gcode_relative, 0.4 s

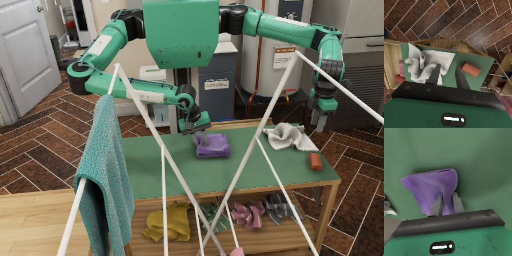R 537 31 862, 1 26 -96, -1 -96 -26, 24. L 605 437 946, -5 0 -100, 100 -2 -5, 38. Base. Camera 1498 -81 1531, -85 7 -53, 10 99 -4

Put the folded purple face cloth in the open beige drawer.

T1 G91 G1 X-0.4 Y3.8 Z0.3 A1.7 B-0.4 C0.0 S11.8
